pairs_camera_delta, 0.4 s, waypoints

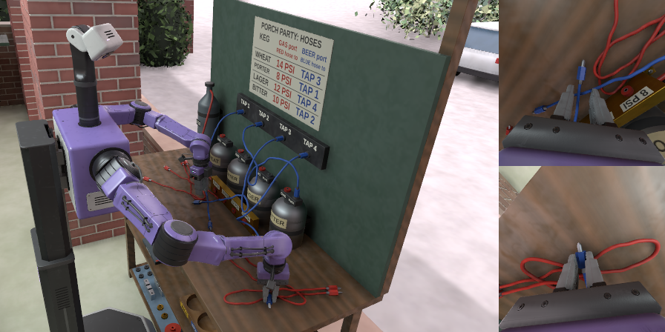R 64 415 1311, -8 88 47, -100 -5 -7, 18. L -202 103 1755, -3 90 43, 50 -36 79, 31. Base. Camera 984, 8 -89 -45

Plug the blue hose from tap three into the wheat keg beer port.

R: position x=+0 y=+1 z=+1 grip=-18 | L: position x=-24 y=+29 z=+22 rotation rx=-3.2 ry=+1.8 rz=-5.6 grip=-1 | base forward=+0 left=+0 turn_left=+0.0
